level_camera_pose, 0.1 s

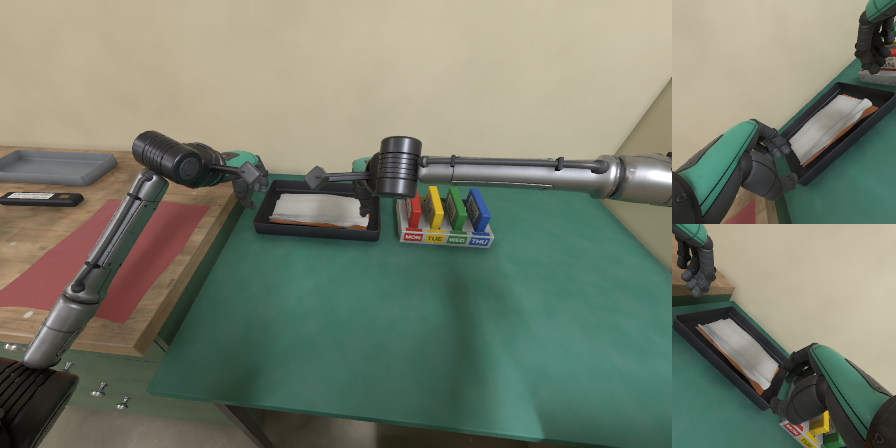R 49 343 440, 0 97 24, -9 -24 97, 30, tips 15 24 125, 21 69 125, 4 69 125, -13 70 122, -28 72 109. L -168 342 463, 5 97 23, -27 24 -93, 30, tips 15 -24 125, 21 -69 126, 4 -69 126, -13 -70 122, -27 -71 110. Base. Head 6 38. Camera 1350, -1 67 74, 100 1 0
R512586360500597524491476597030t500500500i500500500m500500500r500500500l500500500 L458586366505597523473524407030t500500500i500500500m500500500r500500500l500500500 B500500500 E500500

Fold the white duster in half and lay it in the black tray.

R512582355500597524491476597030t500500499m500501500 L457582361505597523473524407030 E500499
